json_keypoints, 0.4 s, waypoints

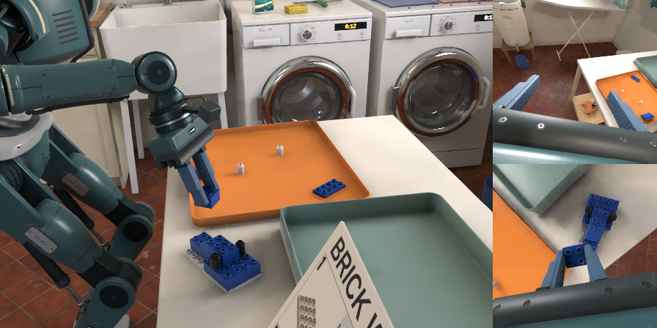R 431 -456 102, 32 -14 -94, -42 -91 0, 31. L 442 282 379, 82 -29 -50, -35 -93 -4, 110. Base. Camera 494 -1158 510, 1 89 -46, 100 -3 -5
{"right": {"points": [393.4, -438.2, 214.4, 442.0, -432.5, 101.9, 420.8, -478.5, 101.8]}, "left": {"points": [343.4, 316.5, 438.2, 418.6, 221.1, 376.0, 464.6, 342.6, 381.2]}, "base": [0.0, 0.0, 0.000]}

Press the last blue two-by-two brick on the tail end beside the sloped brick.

{"right": {"points": [394.9, -443.8, 212.2, 430.2, -468.3, 99.7, 415.2, -481.5, 99.7]}}
